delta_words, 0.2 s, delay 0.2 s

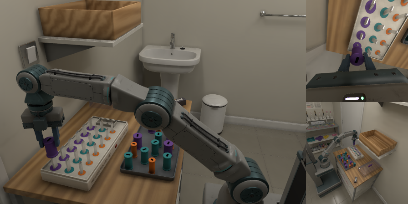R -333 481 623, 0 100 0, 99 0 13, 37. Base. Camera 1450, 0 46 89, 100 -1 0

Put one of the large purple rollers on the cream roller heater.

R right 1 down 28 near 1 tipaway 0 close 6
